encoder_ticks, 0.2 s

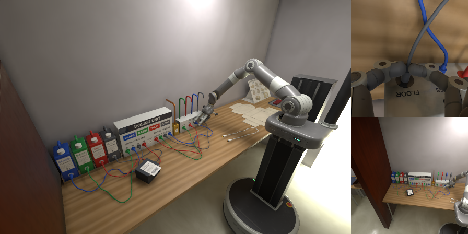R joints 106 61 23 87 -19 31 -100, 127 -654 51, 24 -16 -96, 97 13 22, 3, tips 0 -18 160, 30 109 169, 0 8 160, -30 112 167. Torso joints 861. Base. Camera 1124 270 841, -51 -71 -48, -81 59 -1
3255,2745,2310,3032,1827,2396,911,3,0,-18,160,30,109,169,0,8,160,-30,112,167,861,0,0,2048

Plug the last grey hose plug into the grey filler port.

3256,2743,2311,3038,1827,2394,911,0,0,-10,154,30,111,167,0,-1,153,-30,113,166,861,0,0,2048
